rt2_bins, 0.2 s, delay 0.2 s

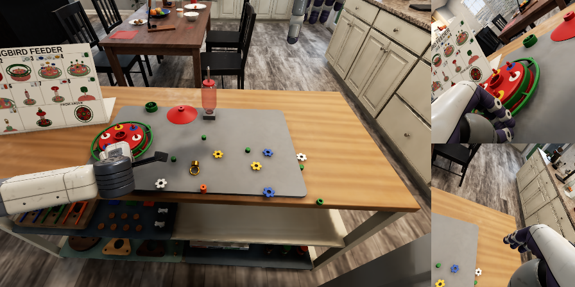R 500 -120 443, 0 0 -100, 91 -42 0, 96, tips 15 -12 123, 21 106 124, 4 106 125, -13 107 122, -28 104 102. L 503 286 49, 27 16 -95, -82 -47 -32, 0, tips 15 -41 124, 24 -52 126, 6 -53 126, -9 -41 62, -21 -40 56. Base. Head 2 46. Camera 130 3 543, 69 3 -72, 4 -100 0

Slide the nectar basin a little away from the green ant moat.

0 128 128 128 128 128 128 0 128 128 128 128 128 128 128 128 128 128 128 128 128 128 128 161 147 140 119 147 111 115 128 128 128 127 127 127 128 128 128 127 128 129 128 128 128 128 128 128 128 128
